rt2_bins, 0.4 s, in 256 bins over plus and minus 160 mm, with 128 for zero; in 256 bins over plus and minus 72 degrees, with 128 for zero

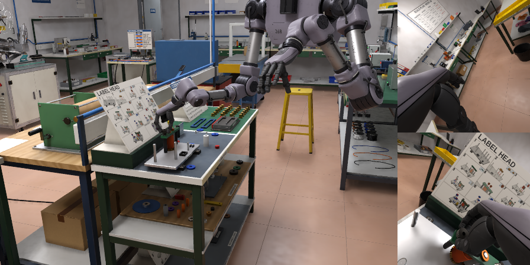R 500 -350 940, 3 -2 -100, 57 -82 3, 21, tips 16 29 124, 22 65 125, 5 66 125, -12 43 56, -28 40 51. L 439 231 1196, 13 16 -98, -99 11 -12, 96, tips 15 12 123, 26 -105 124, 5 -106 125, -16 -106 122, -40 -102 103. Base. Camera 1345 1000 1424, -58 -76 -30, -79 62 -2

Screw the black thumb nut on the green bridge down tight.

0 129 127 128 128 128 39 236 128 131 127 128 126 127 128 128 128 128 128 128 128 128 128 128 128 128 128 128 128 0 128 128 128 128 128 128 128 128 128 128 128 128 128 128 128 128 128 128
